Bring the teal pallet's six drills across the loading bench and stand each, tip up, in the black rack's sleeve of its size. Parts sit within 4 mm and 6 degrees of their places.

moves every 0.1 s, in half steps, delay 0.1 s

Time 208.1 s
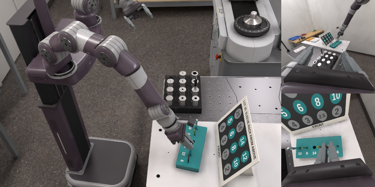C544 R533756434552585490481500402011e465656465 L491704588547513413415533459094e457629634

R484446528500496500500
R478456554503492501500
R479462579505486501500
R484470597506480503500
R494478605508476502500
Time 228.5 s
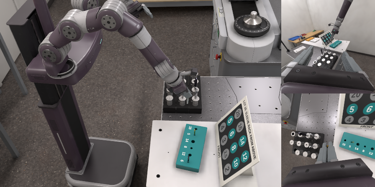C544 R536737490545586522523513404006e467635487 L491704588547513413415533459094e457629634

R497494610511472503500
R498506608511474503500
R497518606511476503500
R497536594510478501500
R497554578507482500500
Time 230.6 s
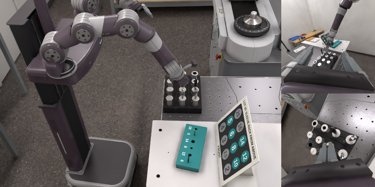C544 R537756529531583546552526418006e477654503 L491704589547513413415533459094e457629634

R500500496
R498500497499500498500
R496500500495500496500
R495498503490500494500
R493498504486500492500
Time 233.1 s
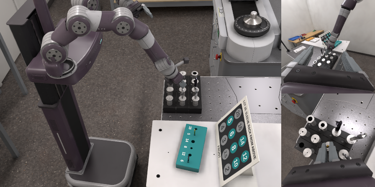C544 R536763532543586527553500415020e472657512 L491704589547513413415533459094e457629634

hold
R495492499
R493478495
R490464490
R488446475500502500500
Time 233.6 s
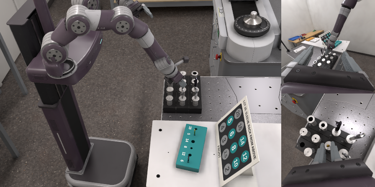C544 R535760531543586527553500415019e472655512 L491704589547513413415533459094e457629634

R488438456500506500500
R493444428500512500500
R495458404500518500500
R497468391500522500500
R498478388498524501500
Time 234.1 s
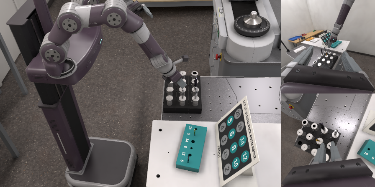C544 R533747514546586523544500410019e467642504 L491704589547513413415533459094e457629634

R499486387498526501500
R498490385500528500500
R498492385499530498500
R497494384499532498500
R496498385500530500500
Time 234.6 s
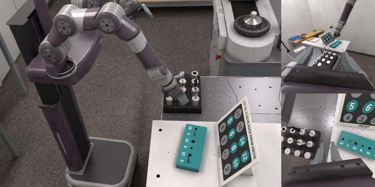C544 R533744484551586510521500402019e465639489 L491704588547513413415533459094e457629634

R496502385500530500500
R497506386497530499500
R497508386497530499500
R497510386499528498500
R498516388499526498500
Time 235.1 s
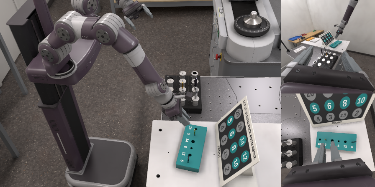C544 R531746454552585497494500400019e464641475 L491704588547513413415533459094e457629634

R499522390499524498500
R498530400499520498500
R496538417499514498500
R498540441497510499500
R498532469
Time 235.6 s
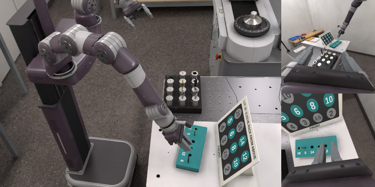C544 R530754428551585488477500403019e465651462 L491704588547514413415533459094e457629634

R498522489
R499510498
hold
hold
hold
hold
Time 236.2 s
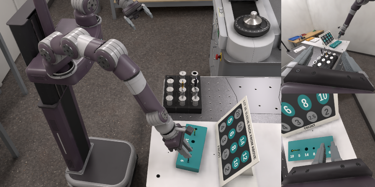C544 R530758426551585486475499403019e465657459 L491704588547513413415533459094e457629634

R498514501
R498528501503500501500
R498536501
R498534501
R497528502
R498516501
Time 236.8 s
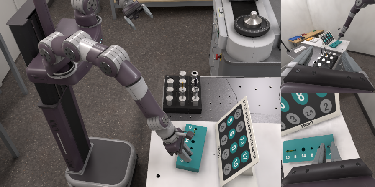C544 R531765426550586488475501403019e466663459 L491704588547513413415533459094e457629634

hold
R497500499
hold
R498498501499500498480
hold
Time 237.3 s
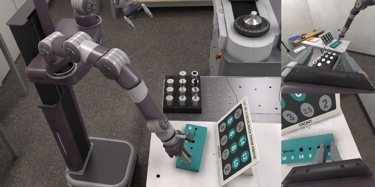C544 R530768426550585487475500403019e466666458 L491704588547513413415533459094e457629634

R497498502500500500500
hold
hold
hold
R497484499
R498466501
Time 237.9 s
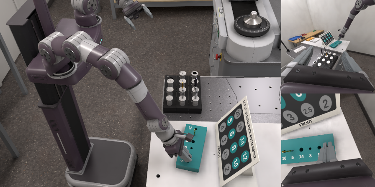C544 R531768426551585487475500403004e466666459 L491704588547513413415533459094e457629634

R499450505
R498444513
R500444539503494501500
R499450570504490502500
R500458592505486501500
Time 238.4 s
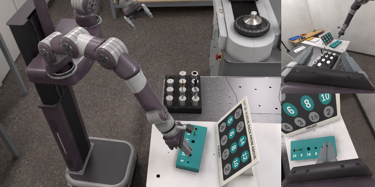C544 R531756429551585488477501403004e465654461 L491704588547513413415533459094e457629634

R502462607507480500500
R501466613508476502500
R501470613509476504500
R503472614511474503500
R503474614511472503500
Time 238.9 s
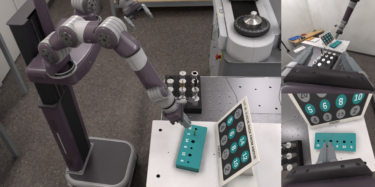C544 R533746456551586502494506400004e466642473 L491704588547513413415533459094e457629634

R502476615513470502500
R503480616513470502500
R503482616513470502500
R505484617511470503500
R505488617511470503500
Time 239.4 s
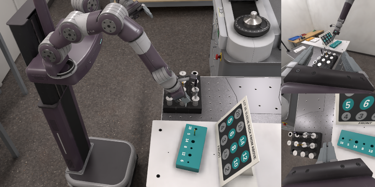C544 R535740487546586522519515403004e468637485 L491704588547513413415533459094e457629634

R504492615513470502500
R503496616513470502500
R504500615511472503500
R503510614510474501500
R501520610510478501500
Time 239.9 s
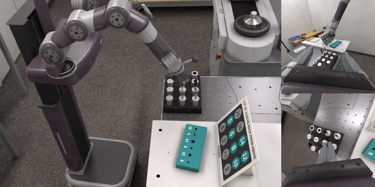C544 R537739518535584541543524413004e472639498 L491704588547513413415533459094e457629634

R502534603510480501500
R502546591507482500500
R501558566506486499500
R498562540504490500500
R497548518
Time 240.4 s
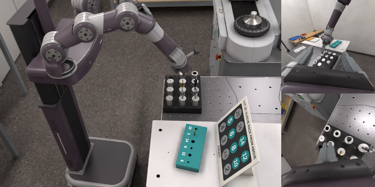C544 R539750543525582552557530424004e478652509 L491704589547513413415533459094e457629634

R496532505
R497514499
R496504498
hold
hold
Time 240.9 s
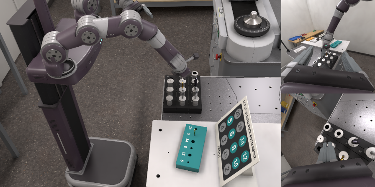C544 R539757546524581553559531425004e479659511 L491704589547513413415533459094e456629634

hold
hold
hold
R498498497
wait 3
R499500498
R499504498
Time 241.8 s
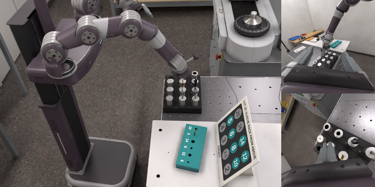C544 R539757545524581553559531425004e480660511 L491704589547513413415533459094e457629634

R499506498
R499504498
R499504498
R498504497
hold
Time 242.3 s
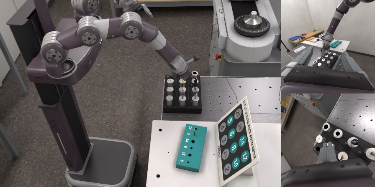C544 R540759545524581553559531425004e480661511 L491704589547513413415533459094e457629634

R498500497
R500500496
R500500496498500497500
R497500499494500494500
R495498503491500492500
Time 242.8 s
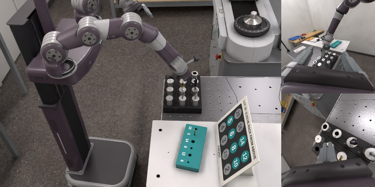C544 R540760545525582552559529425004e480662510 L491704589547513413415533459094e457629634

R493498504487500489500
R491496505486500487500
R491498505487500489500
R493500504485500490500
R492502502485500490500
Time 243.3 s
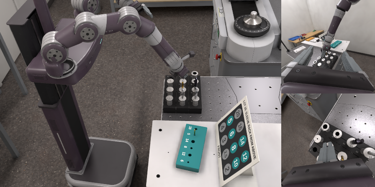C544 R539760546533584542561515422004e478658515 L491704589547513413415533459094e457629634

R492502502487500489500
R490504503488500491500
R492506502492500493500e496500514 Le499500498
R496508500495500496500
R496510498496500498500
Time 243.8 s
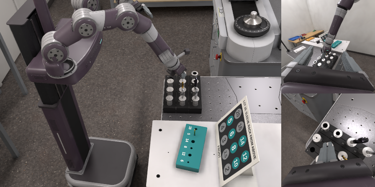C544 R538762548540586533562502421004e475657520 L491704589547513413415533459094e456629634

R496510498
R497508499
R497508499
R496510498
R496510498
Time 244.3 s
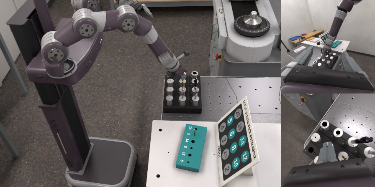C544 R538765548541586532562500421004e475659520 L491704589547513413415533459094e456629634

R496506498
R496502498
hold
hold
R496500498500500500513
hold
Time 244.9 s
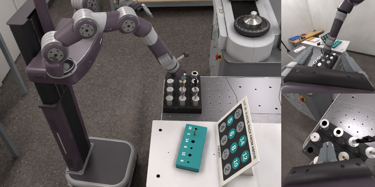C544 R538766548541585532562500421004e475661520 L491704589547513413415533459094e456629634

hold
hold
R496492498
R495478496
R491462489
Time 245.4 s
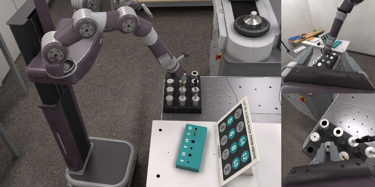C544 R537765547541586532562500421017e475660520 L491704589547513413415533459094e456629634

R491442473500504500500
R492434449500508500500
R498442420500514500500
R502458400500520500500
R507474388500524500500
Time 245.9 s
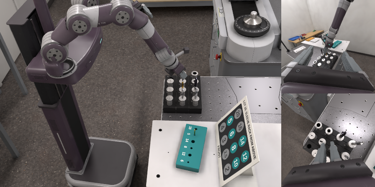C544 R536751534544585529555500417017e472647514 L491704589547513413415533459094e456629634

R507484385500528500500
R508490382500530500500
R508494382500530500500
R508500382500532500500
R507504380500532500500
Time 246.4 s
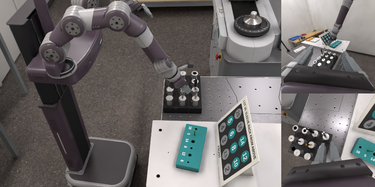C544 R538748504550585518532501405017e470643499 L491704589547513413415533459094e456629634

R507508380497532499500
R506512383497530499500
R506518386500526500500
R506524390500522500500
R504530407499518498500
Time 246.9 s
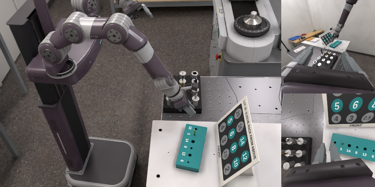C544 R540752473552585505507501400017e471647484 L491704589547513413415533459094e456629634

R502532432499512498500
R500528461497506499500
R500522484
R500510496
hold
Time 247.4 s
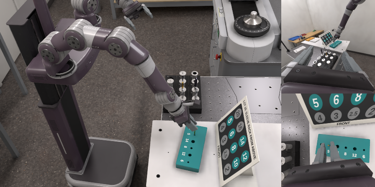C544 R541760460552585500500500400017e472655476 L491704588547513413415533459094e456629634

hold
hold
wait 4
R501512502
R504526502
R501532502
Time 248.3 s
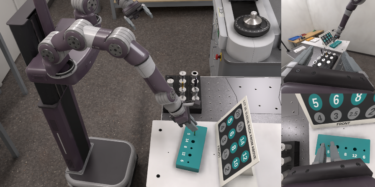C544 R541761460553585500499500400017e472657476 L491704588547513413415533459094e456629634

R498534501502498499500
R497526499
R497516499
hold
hold
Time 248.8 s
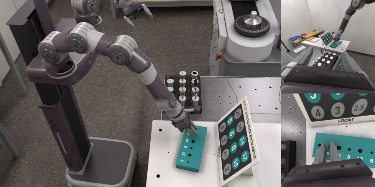C544 R542768461553585501500501400017e473664476 L491704588547513413415533459094e456629634

hold
R497498499500500500483
hold
hold
hold
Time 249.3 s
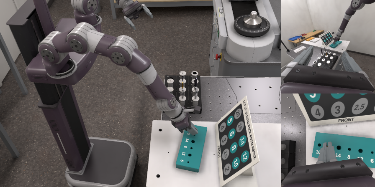C544 R542769461553585501500501400004e473664476 L491704588547513413415533459094e456629634

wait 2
R498484501
R498466501
R498446504
R497430511
R498424536503494501500
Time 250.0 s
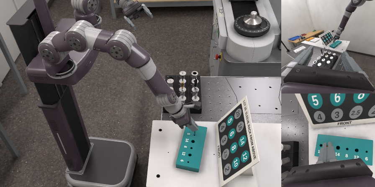C544 R542760461553585500500500400004e473659476 L491704588547513413415533459094e456629634

R495428563506486503500
R495442588509482504500
R493458603510478506500
R493470612512476505500
R494478617515474505500
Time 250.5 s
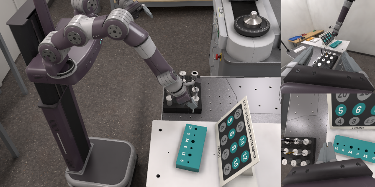C544 R541745482549586513514506401004e472643484 L491704588547513413415533459094e456629634

R495486616515472505500
R494492617515470505500
R495498619515468505500
R495502619515468505500
R496506618516470507500
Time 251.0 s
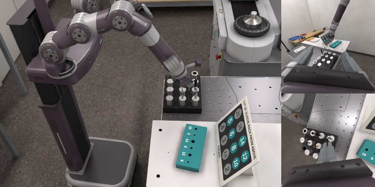C544 R541743513539585535539519410004e474641496 L491704588547513413415533459094e456629634

R496508618515472505500
R494514614514474504500
R493518612514476504500
R494526610514478504500
R495532602511480503500
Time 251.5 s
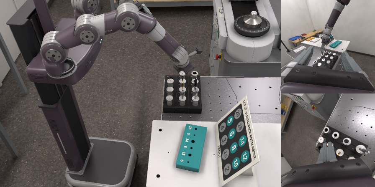C544 R541747544524582552558531424004e478650508 L491704589547513413415533459094e456629634

R495540584508486502500
R496544560507492500500
R495538535504496500500
R496526514502498499500
R495514503
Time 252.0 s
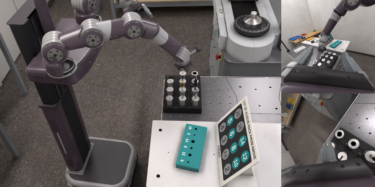C544 R541757561517580558564536432004e480666518 L491704589547513413415533459094e456629634

hold
hold
hold
R497500499
R497502499
R496504498
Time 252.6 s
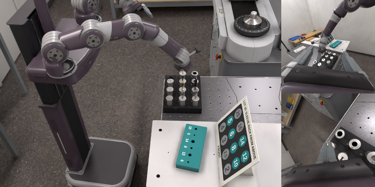C544 R541759561517579558564536432004e481667518 L491704589547513413415533459094e456629634

R496504498
R498504497
R499502498
R499502498
R498502497
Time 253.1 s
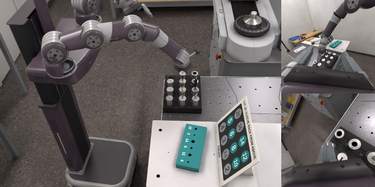C544 R541760561517579558564536432004e481669518 L491704589547513413415533459094e456629634

R500502496499500498500
hold
R497500499494500494500
R494498501490500490500
R492498502488500486500
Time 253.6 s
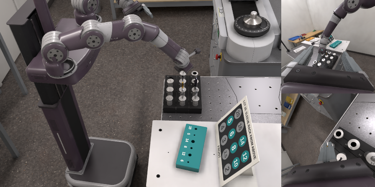C544 R541761561519581556565532431004e481669518 L491704588547513413415533459094e456629634

R493498504488500486500
R491498505486500487500
R492498502486500487500
R492500502488500486500
R493502504488500486500
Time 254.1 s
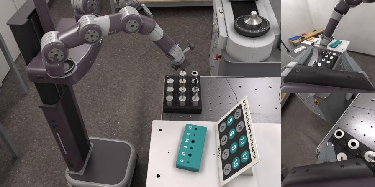C544 R540761562529584546568515428004e478663523 L491704589547513413415533459094e456629634

R493502504486500487500
R491504501490500490500
R493506500494500494500
R495510499496500498500
R496510498
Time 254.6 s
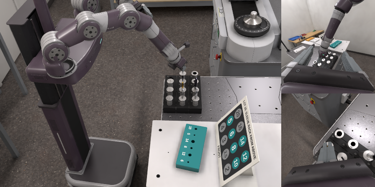C544 R539763563537585538569503427004e476661528 L491704589547513413415533459094e456629634

R497510499
R497508499
R496508498
R496510498
R496508498
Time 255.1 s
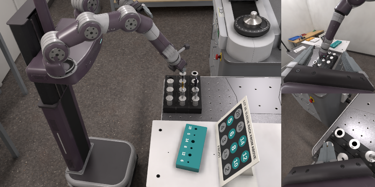C544 R539766563537585537569502427004e476663528 L491704589547513413415533459094e456629634

R496504498
hold
hold
R495500499500500500513
hold
hold
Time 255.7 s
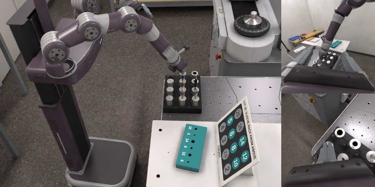C544 R539767563537585537569502427005e476665528 L491704589547513413415533459094e456629634

hold
R496494498
R494482494
R490466490
R479444484
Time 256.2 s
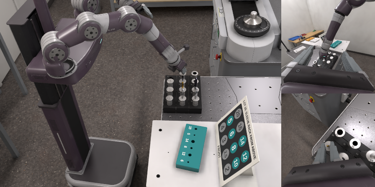C544 R539766563537585537569502427017e476663528 L491704589547513413415533459094e456629634

R466430478500500500540
R449426472500500500540
R433430467498498501540
R422440464499498503540e459418482 Le499500498
R416452466499500503532e457430481
